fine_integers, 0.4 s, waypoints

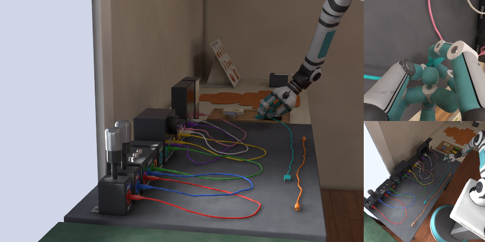R 498 -484 50, 66 16 -73, 44 -87 21, 19, tips 0 13 127, 22 -9 146, 12 18 146, 15 -10 105, 22 8 81. Base. Camera 407 1730 519, 18 -96 -21, -98 -19 0
49773,-48380,5030,27904,7808,11336,1934,0,1341,12652,2213,-911,14637,1225,1845,14557,1463,-953,10518,2184,815,8148,0,0,0

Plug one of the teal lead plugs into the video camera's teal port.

51903,-42414,5370,27349,12322,11723,2716,0,2817,10247,1448,729,13983,1507,18,13824,1204,-1679,9310,2026,667,9352,3,-1,0
